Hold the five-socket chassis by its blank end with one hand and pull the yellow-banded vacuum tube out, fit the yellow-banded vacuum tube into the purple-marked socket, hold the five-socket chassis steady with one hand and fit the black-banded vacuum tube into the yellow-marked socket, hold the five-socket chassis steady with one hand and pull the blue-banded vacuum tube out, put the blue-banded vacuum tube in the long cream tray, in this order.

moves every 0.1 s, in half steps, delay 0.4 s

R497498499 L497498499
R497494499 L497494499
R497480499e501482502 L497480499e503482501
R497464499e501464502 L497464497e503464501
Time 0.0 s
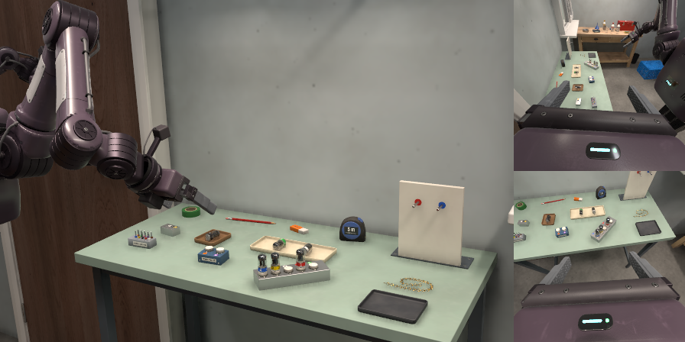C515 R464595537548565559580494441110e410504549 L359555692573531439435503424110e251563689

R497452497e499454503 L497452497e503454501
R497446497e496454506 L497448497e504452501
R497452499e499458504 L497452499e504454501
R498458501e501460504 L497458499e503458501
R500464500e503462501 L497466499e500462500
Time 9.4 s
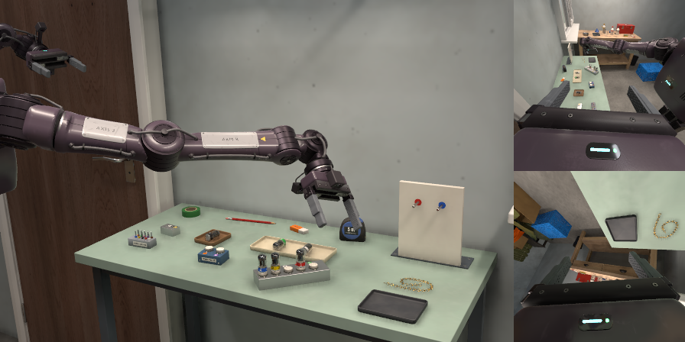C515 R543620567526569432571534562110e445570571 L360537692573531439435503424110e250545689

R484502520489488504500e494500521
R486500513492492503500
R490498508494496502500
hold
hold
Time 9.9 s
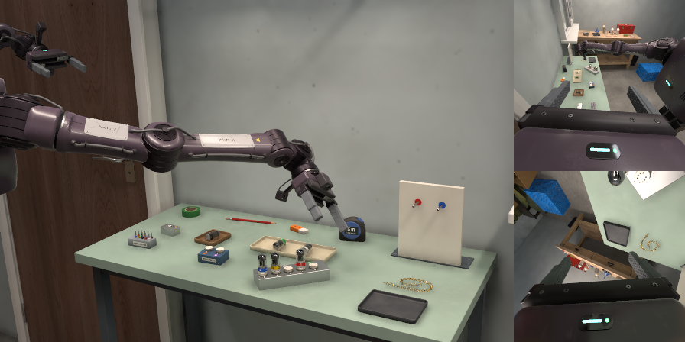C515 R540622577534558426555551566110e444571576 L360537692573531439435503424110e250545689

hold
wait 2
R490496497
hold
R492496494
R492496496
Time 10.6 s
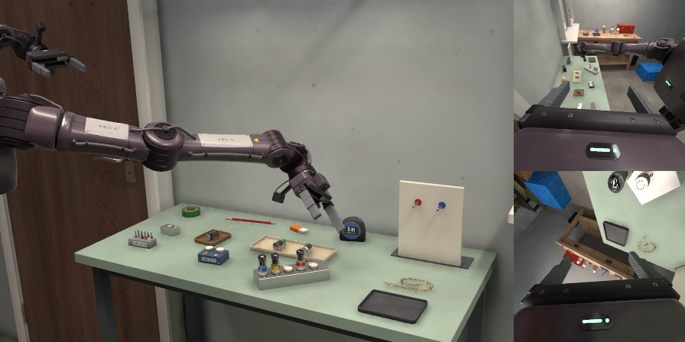C515 R539623579535556425553554565110e443571578 L360537692573531439435503424110e250545689

hold
hold
R496496501503494497474
R500494506504488494500
R505492509508482493500
R510490516511474490500
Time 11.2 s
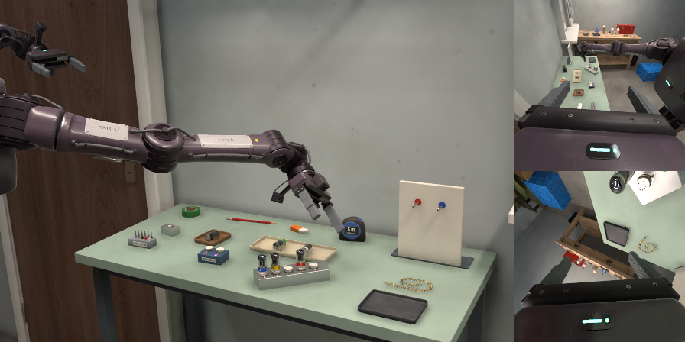C515 R539623579535556425553554565110e443572577 L360537692573531439435503424110e250545689

R511490520513468489500
R508492523514466491500
R503494527515466495500
R499498528516466499500
R494502525516466503500
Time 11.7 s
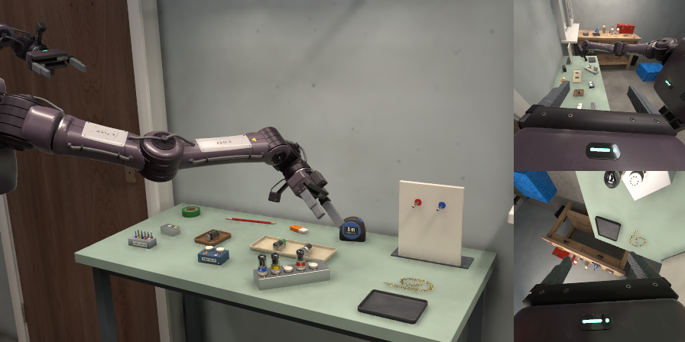C515 R541622582549557434546547575100e444575567 L360537692573531439435503424110e250545689

R489506523516466509500
R481512519515468514500
R475520515513470519500
R469526508513474525500e500488483
R463528504512478530500
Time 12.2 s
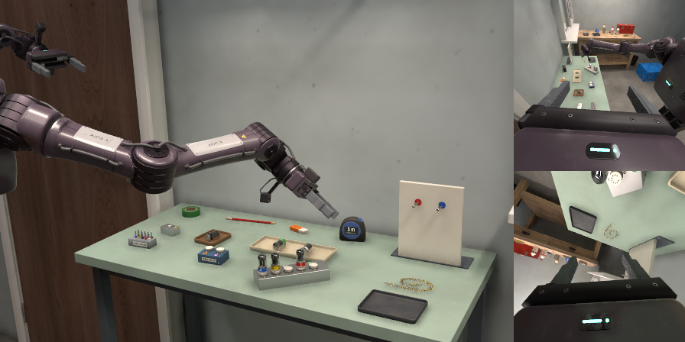C515 R542621589568563462520534592084e443576551 L360537692573531439435503424110e251545689

R458530500511482532500
R452534495510486535500
R450532490510492537500
R447532486509496537500
R444530485509498537500
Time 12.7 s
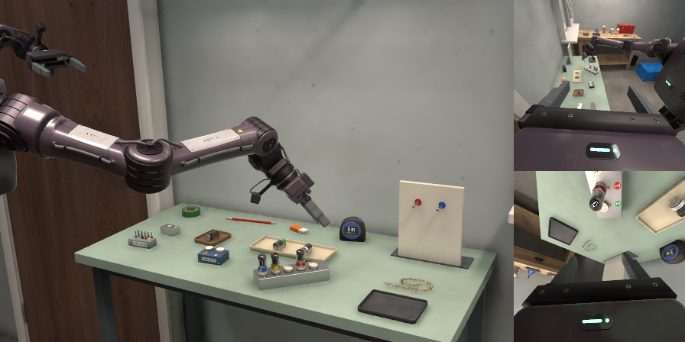C515 R536628593560579489489522597084e442573542 L360537692573531439435503424110e251545689

R444530483506500536500
R453536486504502530500
R464542489503502522500
R478538493502502512500
R488528496
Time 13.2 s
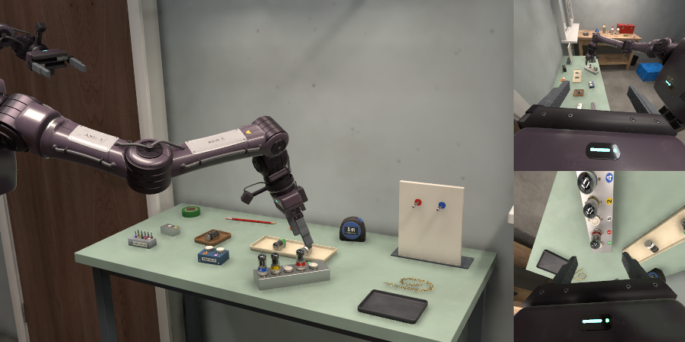C515 R522637591531595501476507597084e443574544 L360537692573531439435503424110e251545689

R492514496
R496502499500500500500
hold
R497498499
hold
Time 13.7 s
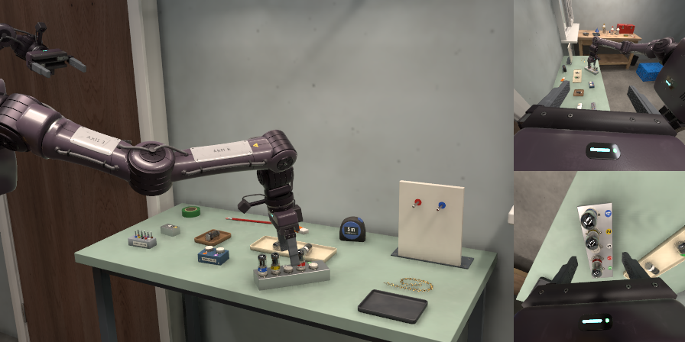C515 R515647588513599503477500597084e443576548 L360537692573531439435503424110e251545689

hold
hold
hold
L495498498
R498498501 L492498496
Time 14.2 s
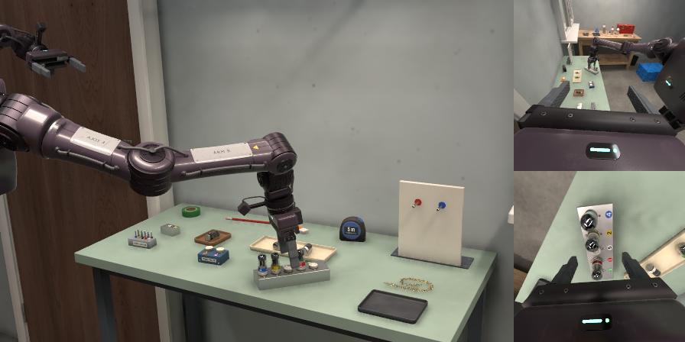C515 R515648588513599503477500597084e443577548 L360537692573531439435503424110e251545689

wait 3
R498506501
R501518502
R501534502
R501542502
R498538501500498500500
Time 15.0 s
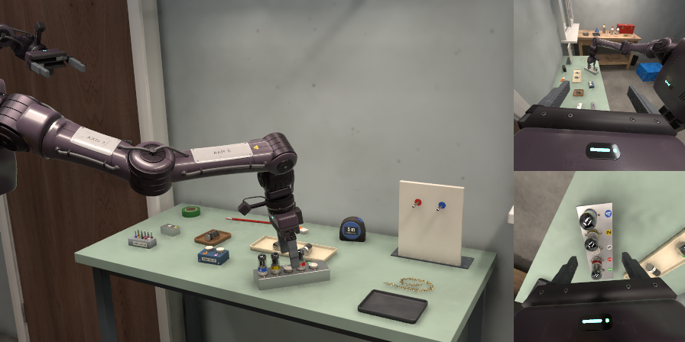C515 R515648589513599503477500597084e443577549 L359537692573531439435503424110e250546689

R500526500
R497512499
hold
hold
R497496499499500498460
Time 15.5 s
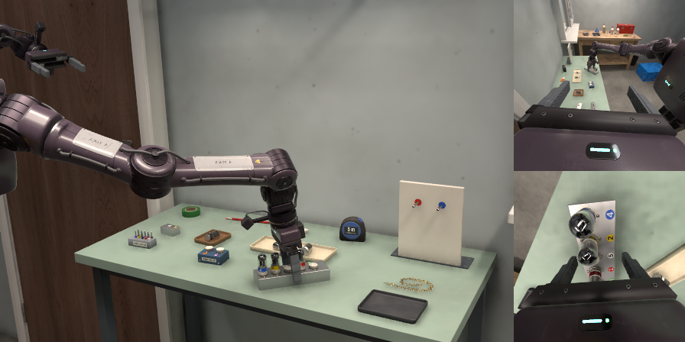C515 R516658589513599503476500597084e442579552 L359537692573531439435503424110e250546689

R497498499499500498460
R496498499500500500460
hold
R496496499500500500460
R496496499500500500460
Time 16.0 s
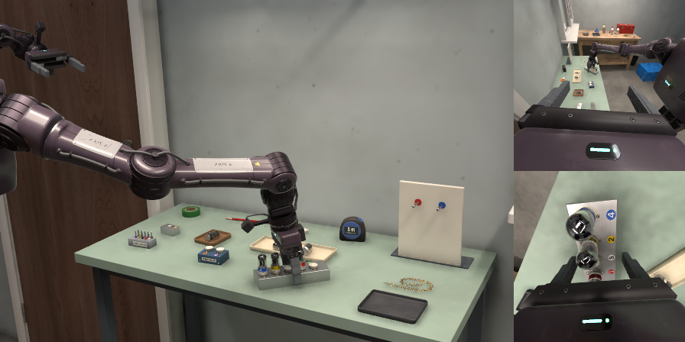C515 R516659589513599503476500597084e442580552 L359537692573531439435503424110e250546689

R496496499500500500490
R495496498500500500490
R495496498500500500490
hold
hold
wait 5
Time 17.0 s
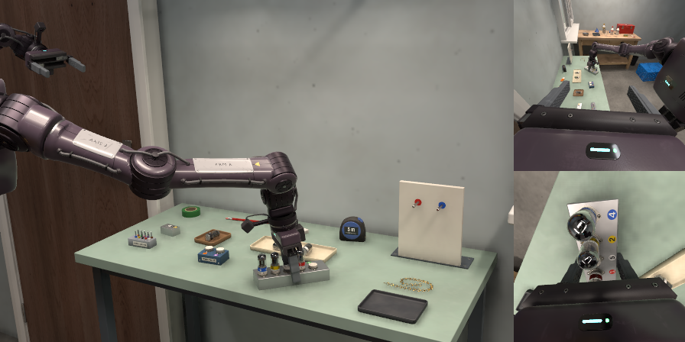C515 R516659589513599503476500597059e442580552 L359537692573531439435503424110e250546689

hold
R497488499 L501512491500498500474
R496474499 L507528483500496500500
R494458502502498499500 L514552472501494502500
R491446503502496499500 L521572461501492504500
R484452510500488500500 L526582453501490504500
R477468519500480500500 L528586452501488502500
R470482525500474500500 L528590452501488502500
R469488526500470500500 L528590452501488504500
R467490528500468500500e501494497 L528590452501488504500
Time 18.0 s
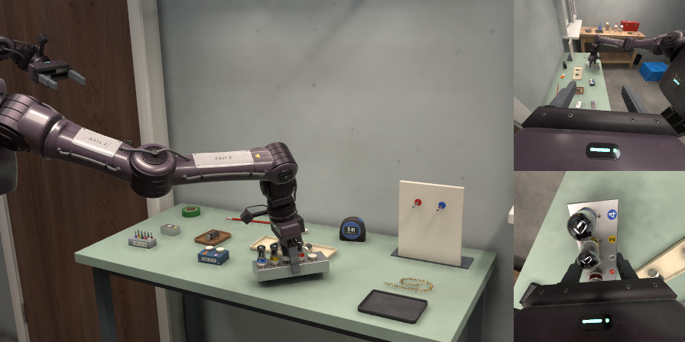C515 R516654590513599504475499597059e443578550 L362546687574533442438502422086e247553688

R465490529500468500500e501492496 L530590452501490504500
R465490527500468500500e501492496 L528588452501490504500
R464492525500470500500e501494497 L528588452501488502500
R464492525500470500500e501494497 L528590452501488502500
R462494524500468500500e501496497 L528590452501488504500
